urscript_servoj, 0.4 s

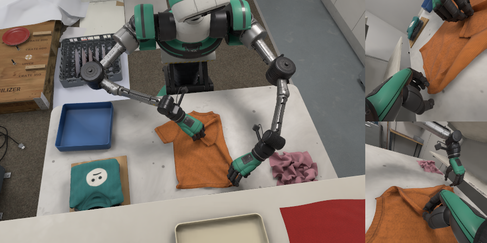R joints 86 50 -81 116 74 -42 20, 492 -5 28, -10 26 -96, 65 75 14, 0, tips 13 46 121, 17 58 126, 4 56 125, -13 49 122, -28 52 109. L joints 96 30 -78 56 105 -59 -71, 722 130 43, 29 4 -96, -12 99 1, 33, tips 15 -22 124, 21 -71 125, 4 -70 125, -13 -71 122, -27 -74 109. Torso joints 123. Base. Camera 1097 -156 1093, -53 7 -85, 10 99 2
servoj([1.4995, 0.8790, -1.4203, 2.0282, 1.2932, -0.7338, 0.3430]) # right
rq_move(255) # right
set_thumb([0.013, 0.046, 0.121]) # right
set_index([0.017, 0.058, 0.126]) # right
set_middle([0.004, 0.056, 0.125]) # right
set_ring([-0.013, 0.049, 0.122]) # right
set_little([-0.028, 0.052, 0.109]) # right
servoj([1.6823, 0.5201, -1.3621, 0.9794, 1.8291, -1.0311, -1.2339]) # left
rq_move(167) # left
set_thumb([0.015, -0.022, 0.124]) # left
set_index([0.021, -0.071, 0.125]) # left
set_middle([0.004, -0.070, 0.125]) # left
set_ring([-0.013, -0.071, 0.122]) # left
set_little([-0.027, -0.074, 0.109]) # left
set_torso([0.123])
set_base([0.000, 0.000, 0.0000])

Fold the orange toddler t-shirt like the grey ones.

set_thumb([0.019, 0.069, 0.109]) # right
set_index([0.019, 0.038, 0.118]) # right
set_middle([0.005, 0.047, 0.121]) # right
set_ring([-0.013, 0.050, 0.122]) # right
servoj([1.6478, 0.5066, -1.3467, 0.9488, 1.8367, -1.0068, -1.2688]) # left
rq_move(168) # left
set_index([0.021, -0.070, 0.125]) # left
set_little([-0.027, -0.073, 0.109]) # left
set_base([0.000, 0.000, -0.0002])
